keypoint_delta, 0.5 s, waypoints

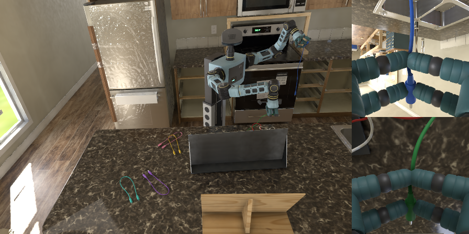R 544 936 1384, 4 100 -1, 9 0 100, 0, tips 19 -4 108, 19 6 108, -19 10 107, -19 -10 107. L 924 661 1873, 38 58 -72, 89 0 47, 0, tips 19 4 107, 19 -6 110, -19 -10 107, -19 10 107. Base. Camera 1146, -5 54 84, 100 8 0

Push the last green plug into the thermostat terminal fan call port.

R410508484475500510507499489t500512489i500481482m500482483r500517483 L499500499500499501500499501t500489490i500519479m500518483r500482485 B500500500
